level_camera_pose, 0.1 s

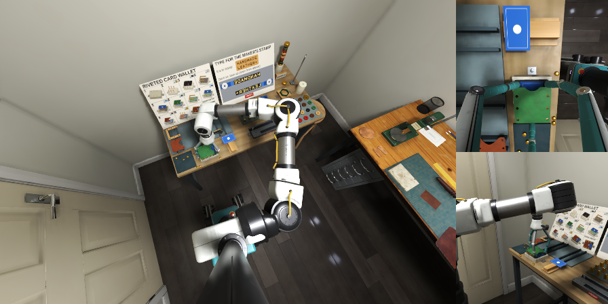R -111 924 376, 0 100 -1, -12 -1 -99, 93, tips 0 -37 200, 33 19 200, -71 41 199. Camera 970, 0 93 36, 100 0 0
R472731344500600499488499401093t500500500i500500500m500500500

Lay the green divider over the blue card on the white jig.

R472732344500600499488499401078i499501500m504498501
